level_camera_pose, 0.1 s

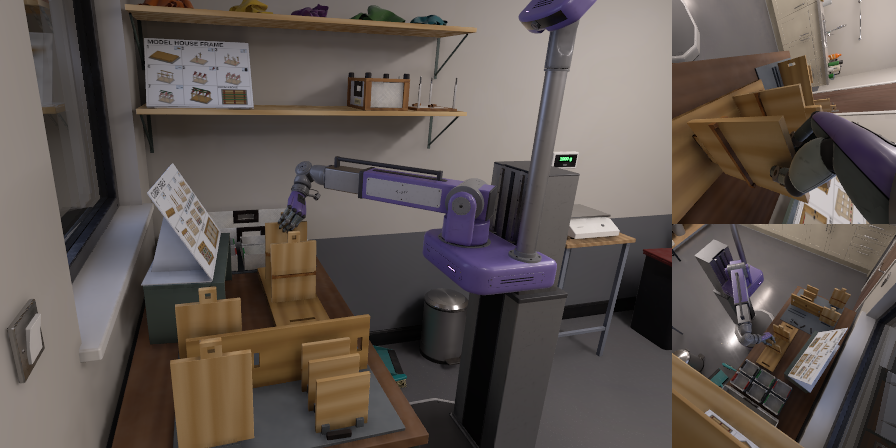R -159 520 1509, -55 82 -16, 36 6 -93, 6, tips 15 33 123, 21 56 121, 5 54 123, -13 52 119, -27 52 107. Base. Camera 757, 1 31 95, 100 -3 0
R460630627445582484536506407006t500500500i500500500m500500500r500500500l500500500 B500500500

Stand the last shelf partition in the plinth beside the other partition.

R460631627445582484536506407000t496524490i499491497m500491496r501496498l499500500
